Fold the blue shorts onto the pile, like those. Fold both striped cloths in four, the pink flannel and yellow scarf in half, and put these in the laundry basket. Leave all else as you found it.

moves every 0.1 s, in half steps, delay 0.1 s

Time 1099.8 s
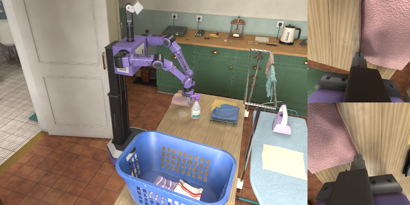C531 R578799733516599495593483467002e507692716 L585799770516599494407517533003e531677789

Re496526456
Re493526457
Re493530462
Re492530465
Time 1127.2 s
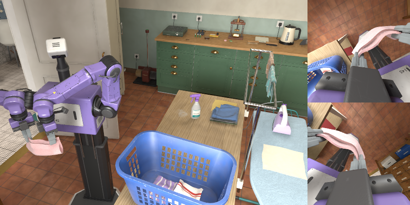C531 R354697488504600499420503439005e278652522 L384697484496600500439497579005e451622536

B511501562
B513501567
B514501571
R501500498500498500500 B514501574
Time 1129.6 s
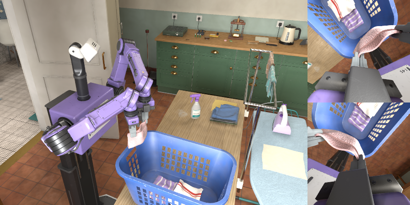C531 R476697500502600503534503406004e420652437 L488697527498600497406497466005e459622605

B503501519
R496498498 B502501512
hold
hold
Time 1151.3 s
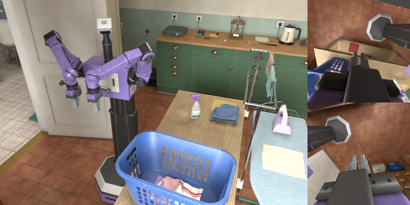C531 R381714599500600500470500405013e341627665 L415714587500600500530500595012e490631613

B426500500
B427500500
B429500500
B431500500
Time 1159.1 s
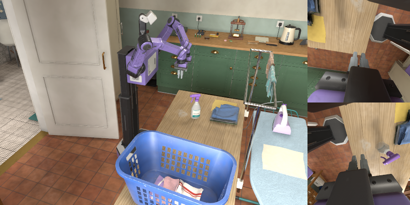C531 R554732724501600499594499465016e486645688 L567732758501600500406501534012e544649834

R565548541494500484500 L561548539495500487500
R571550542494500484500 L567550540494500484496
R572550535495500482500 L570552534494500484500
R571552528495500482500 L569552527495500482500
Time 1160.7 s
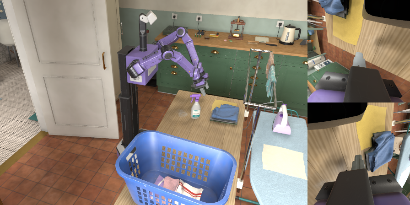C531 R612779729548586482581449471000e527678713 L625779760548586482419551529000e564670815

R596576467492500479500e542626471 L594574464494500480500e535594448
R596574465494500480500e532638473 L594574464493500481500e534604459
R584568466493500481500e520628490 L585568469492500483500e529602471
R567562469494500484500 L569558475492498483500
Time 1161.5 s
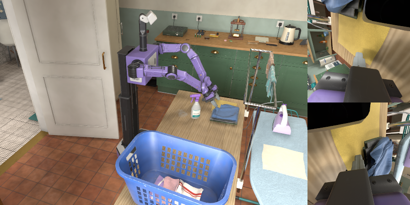C531 R636801721562575477570434475000e533715712 L648801752562575477430566526000e572700805

R504520495 L503518497
R503516497 L503514497
hold
R500504500 L498506499
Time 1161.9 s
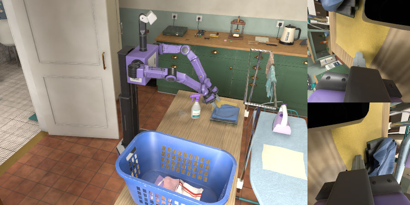C531 R636803720563574477570433475000e533719713 L648803751563574477430567525000e572703804

hold
hold
R496506500 L496506500
R492506503e500494491 L490506502
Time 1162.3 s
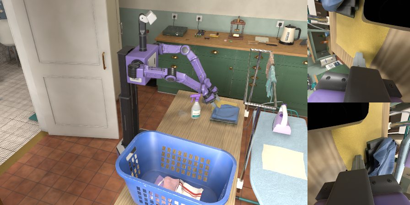C531 R636803720563574477570433475000e533719713 L648803751563574477431567525000e572703805

R487506505e502488490 L487506505
R483506508e501486487 L484506506
R479506508e503482488 L481506509
R476506509e502482486 L476506509
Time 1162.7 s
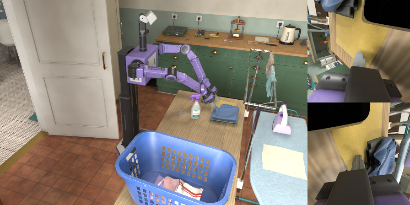C531 R634803721563574477569432475000e533716711 L646803752563574477431567525000e573701807

R476506509e500482485 L476506509
R475506511e500482487 L476506509
R476506509e500484487 L479506508
R479506508e500482496 L479506508
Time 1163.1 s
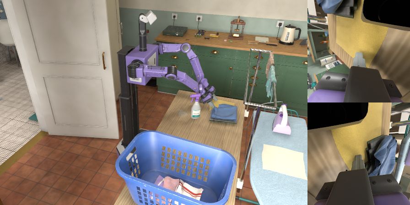C531 R630803722563574477569432475000e534712708 L642803753563574477431567525000e573700810

R481506507e502486501 L483506508
R485506509e500490500 L486506507
hold
R494506504
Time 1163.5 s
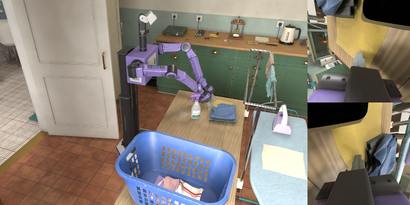C531 R627803723563574477569432475000e534710708 L639803754563574477431568525000e573699811

L497506501
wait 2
R498500499502500501500
R499494497501500498500 L499508502
R501492494
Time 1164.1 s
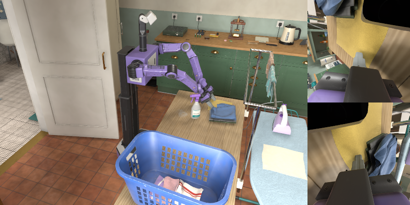C531 R627803723563574477569433475000e534709708 L639803754563574477431567525000e573699811

R504492491499500497500 L497510501
R509498486499500497500
R515500483499500497500
R521502479499500497500
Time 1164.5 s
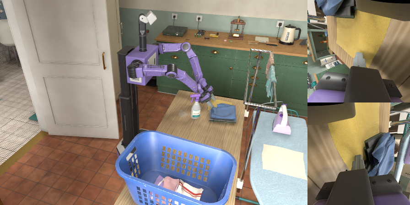C531 R628802721565572477568431475000e534709707 L639803754564574477431568525000e573699811

R524502476497500497500
R525504479
R527504484499500497500 L497510503
R527504488 L493510506
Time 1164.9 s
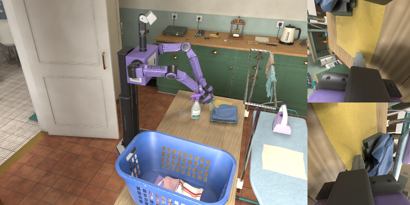C531 R632802718566571476567430476000e534713707 L639803754564574477431568525000e573699812

R527504490 L490510508
R524504491 L486510511
R522504490 L483510514
R520504494499500497500 L480510515
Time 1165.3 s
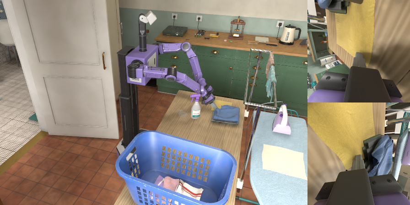C531 R636802716567571476566429476000e533717708 L637803755564573477431568525000e574698813

R519504493 L479510517
R515502496 L478510519
R515502496 L478510519
R513504500 L476510518
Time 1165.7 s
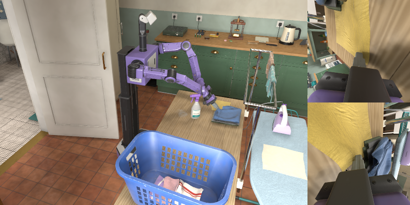C531 R639802715567570475566428476000e533721710 L634803758564573476431568525000e574697817

R512502499 L477510516
L483510512
L491510509
hold
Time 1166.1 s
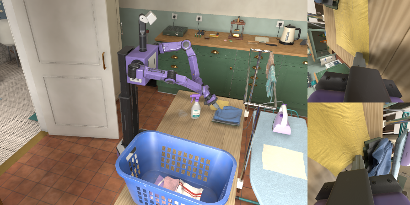C531 R640802715567570475566428476000e532723710 L631803759564573476431568525000e574697819

hold
hold
R498502504 L492510507
R492502507 L486510511
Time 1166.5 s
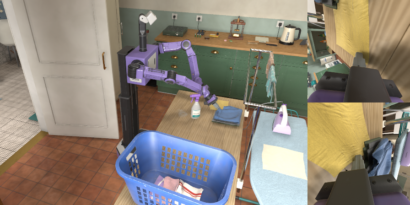C531 R640802715567570476565428476000e532723710 L631803760564573477431568525000e574696819

R487502509 L480510515
R483502508501500503500 L475510517
R486502507 L470510517
R489502504 L467510518
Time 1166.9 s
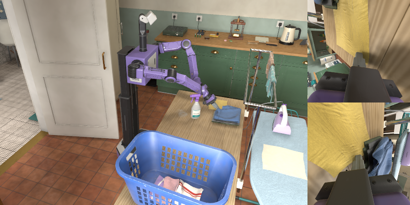C531 R637803716567570476566429476000e533719709 L627803762564573477431568525000e574696822

L467510520
R497500501 L466510522
L467510520
L470510517
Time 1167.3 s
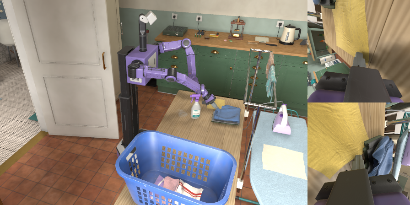C531 R637803717567570476566429476000e533717709 L621803765564573476431568525000e575695825

L475510515
L481510513
L487510509
R502502501
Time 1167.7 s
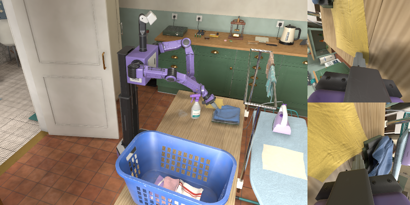C531 R636803717567570476566429476000e533717709 L618803766564573476431568525000e574695827

hold
L496510505
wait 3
R502502501
R504504502
hold
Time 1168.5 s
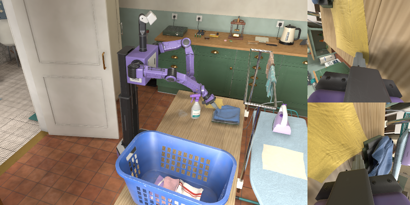C531 R637803717567570476566429476000e533718709 L618803766564573477431568525000e574695827

hold
R503504499
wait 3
L490510507
L482510510
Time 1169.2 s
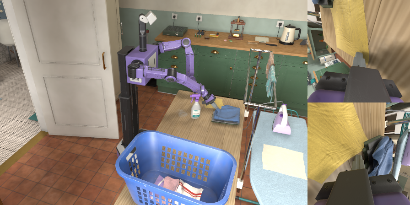C531 R637803717567570476566429476000e533718710 L618803766564573477431568525000e574695827

L475510511
L471510511
L466510513
L462510516
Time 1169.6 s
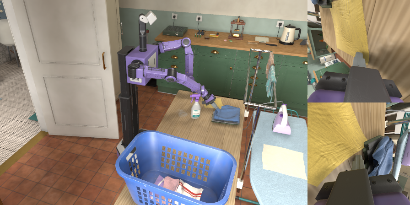C531 R637803717567570476566429476000e533718710 L614803768564573476431568525000e574694829

L459510517
R500502500 L459510517
L462510516
L466510513
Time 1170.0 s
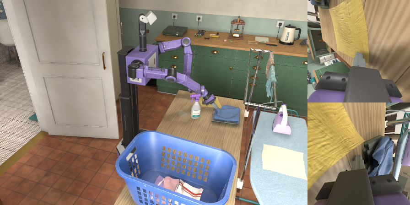C531 R637803717567570476566429476000e533718709 L607803770564573477431568525000e574694831

L471510511
L475510511
hold
hold
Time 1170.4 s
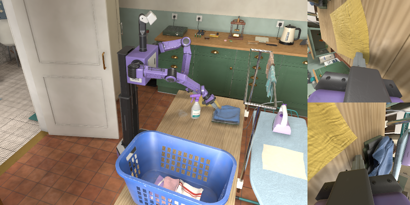C531 R637803717567570476566429476000e533718709 L602803771564573476431568525000e574694832

hold
R491490509502498505500 L497508503
R480480519503498508500e501462483
R467478529503496508500 L498508504
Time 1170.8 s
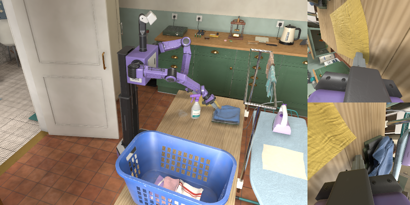C531 R636802718566572477568430476000e533715708 L602803772564573477431568525000e574694832

R455486536502492505500 L498506504
R437494546500488504500
R421498552501486503500e497440483
R409500559499486502500e492448474
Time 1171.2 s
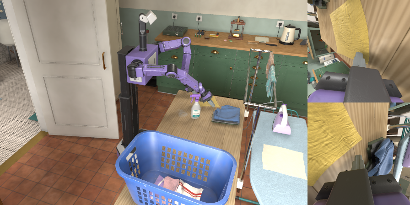C531 R626799725565574481571433479000e533703706 L602803772563574477431568525000e574694832

R404502559500484500500e493458477
R414510553500484500500e494470489
R428522542500486500500e498490495
R455526526
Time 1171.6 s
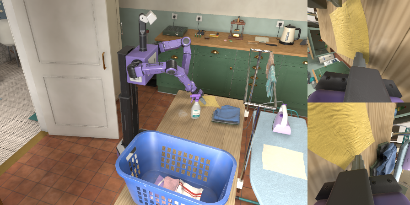C531 R609800735566574487573433486000e532697703 L602803772563574477431568525000e574694832

R479524512502496501500
R496516505
R500510500
R500508500499500502500
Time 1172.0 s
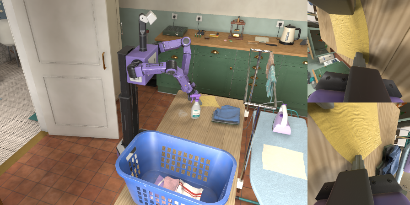C531 R605803738567574490573433488000e532699703 L602803772563574477431568525000e574694832

hold
hold
hold
R487508500 L491506500
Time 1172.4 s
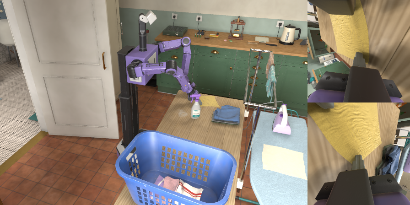C531 R605803738567574489573432488000e532699703 L602803772563574477431568525000e574694832

R472508498501504503500 L484506501501502503500
R460508497501508503500 L476506500
R451508497499508502500 L471506500501504503500
R444508498499510502500 L467506500501504503500
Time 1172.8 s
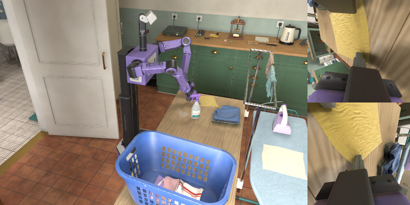C531 R599803737566574487572432486000e532697702 L599803772563574476431567526000e574694832

R437508498501510503500 L462506500502506501500
R433508498501512503500 L458506500502506501500
R430508499501512503500e499496497 L455506501
R431508501499510502500e500500500 L455506501501504503500
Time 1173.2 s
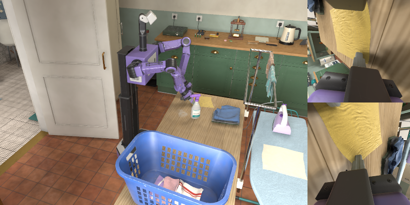C531 R588803737566574483571432481000e532695702 L591803771562574474432568529000e575695832

R433508502499510502500 L457506502501504503500
R437508502500510504500 L460506501
R444508503500508504500 L463506503499502502500
R452508504501508503500 L466506502499502502500
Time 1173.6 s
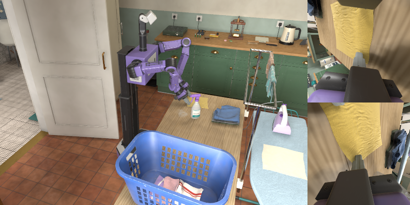C531 R576803738564574479570432477000e532694702 L584803772562574472433568530000e575696832

R459508503499506502500 L472506503501502503500
R472508503 L481506502
hold
hold
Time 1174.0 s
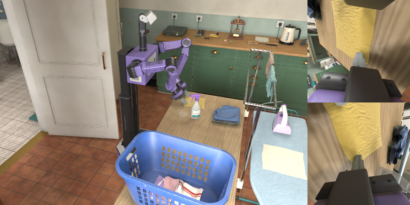C531 R571803738564573477569432475000e532694704 L581803772561574472433567531000e575697831

hold
R489508499501504503500
R482508501501508503500
R477508503500510504500
R476508504500510504500e502510505
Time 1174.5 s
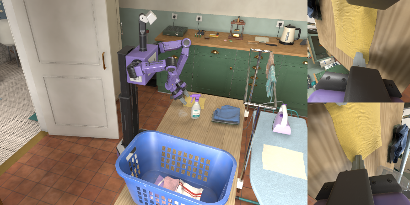C531 R569803738564573475568432473000e532694705 L581803772561574472433567531000e575697831

R476508504501508503500e503514499
R477508503501508503500e503516495
R484508501501506503500e503514495
hold
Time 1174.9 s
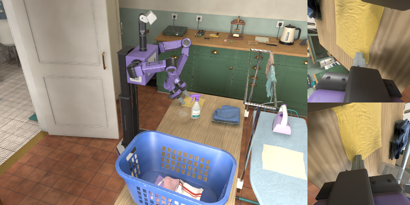C531 R566803739562573472567432470000e532696705 L581803772561574472433567531000e575697831

R496508500
hold
hold
B496500500
B483500500
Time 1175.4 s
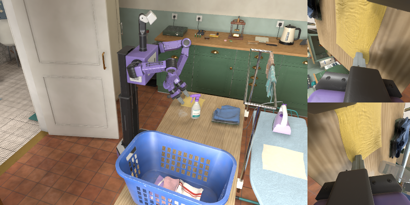C531 R565803739562573472566432469000e532696705 L580803772561574472433567531000e574697831

B468500500
B457500500
B455500501
B462500501
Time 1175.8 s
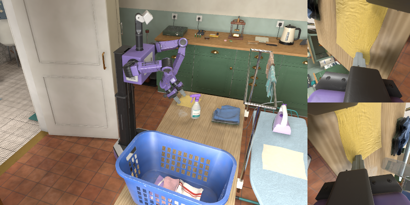C531 R551803744562573472566432469000e516696710 L567803776561574472433567531000e559697837

B477500500
L508506497
hold
hold
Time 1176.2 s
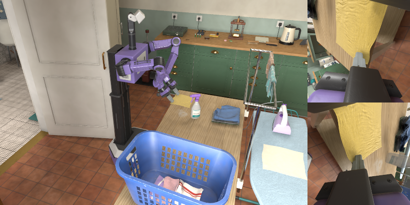C531 R543803748562574472567432469000e511696712 L558803780561574472433567531000e554697839

hold
hold
R500490500500500500500 L500490500500500500500
R501478498501500503510 L502478501501500503510
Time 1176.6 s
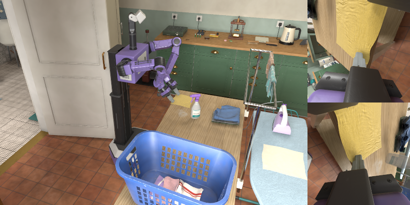C531 R543803747561574472567432469000e511695712 L559803780561574472433567531000e554697839

R505472498502500505507 L505472498502500505507
R506476496505498513507 L506476496506498511500
R520478490508498521500 L518480490510498520500
R537480482513496530507 L534482483513498528514
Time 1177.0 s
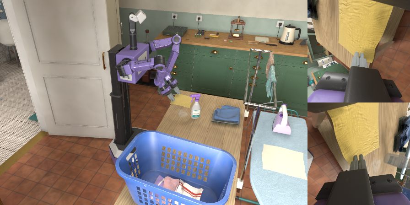C531 R544799747557578474571437468010e509690707 L560799779557578474429563532004e552689840

R561482473515496534500e479490426 L553484471516498536500
R572486467516496538508e482506430 L565486464517498539521
R576490464516494538500 L569488459516496538500e477452435
R573496465516494538507 L567490460514496537507e492490455
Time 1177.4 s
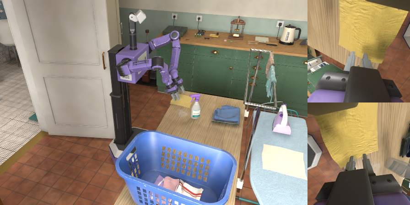C531 R555796742539590482583457465025e506690695 L570796774539591484417542537025e547677830

R566502471516494536500 L559500463514498537500e512530484
R560510475515494535505 L552508469514498537506e525562498
R555516477514494533500 L544518476513498534500
R548520478513496530505 L540522479512498532504
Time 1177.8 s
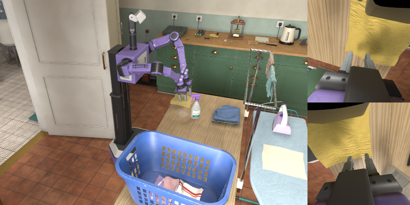C531 R568796736517598493592482464037e506700691 L581796768517598493409518537038e551686828

R542522480512496526500 L536524479510498527500
R536522484510496522500 L531522481509498524500
R523516489507498514500 L519516487506500516500
hold
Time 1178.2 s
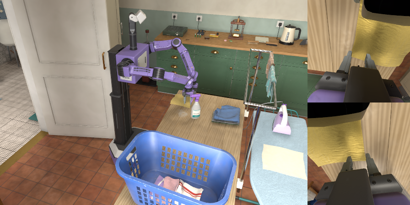C531 R575800733500600500594500466042e509711696 L588801764499600500407499537042e553699823

R503500499
hold
L499498502
hold
